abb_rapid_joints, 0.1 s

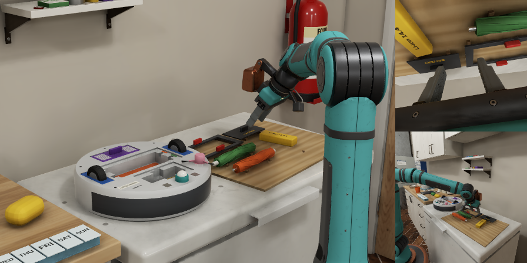R joints 45 1 105 31 58 -67, 602 -403 93, 54 8 -84, -15 99 0, 53. Camera -509 1039 684, 64 -69 -33, -73 -68 1
MoveAbsJ [45.1,0.7,104.6,31.4,57.9,-66.8], vmax, fine, tool0;
g_MoveTo 53.0;

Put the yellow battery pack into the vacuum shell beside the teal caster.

MoveAbsJ [50.4,4.6,102.3,32.7,59.8,-74.1], vmax, fine, tool0;
